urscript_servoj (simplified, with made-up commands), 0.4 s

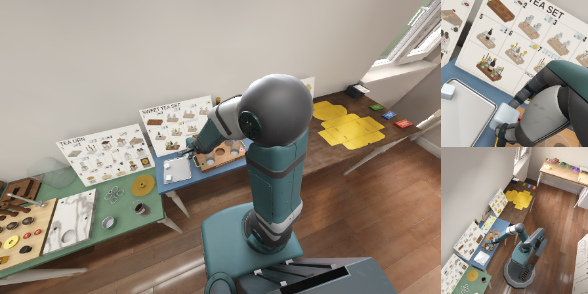R joints -24 12 137 -9 26, 461 214 181, -2 28 -96, 100 7 0, 14, tips 15 26 125, 15 67 126, 6 44 69. Torso joints 674. Base. Head -13 53. Camera 12 156 798, 59 -14 -80, -23 -97 0
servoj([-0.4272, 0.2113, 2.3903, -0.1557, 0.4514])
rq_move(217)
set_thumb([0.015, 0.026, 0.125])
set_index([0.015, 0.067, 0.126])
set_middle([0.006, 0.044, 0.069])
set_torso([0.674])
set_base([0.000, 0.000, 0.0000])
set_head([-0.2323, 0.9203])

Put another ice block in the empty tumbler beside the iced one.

servoj([-0.2078, 0.1711, 2.4376, -0.1586, 0.4434])
rq_move(255)
set_thumb([0.015, 0.031, 0.124])
set_index([0.015, 0.061, 0.125])
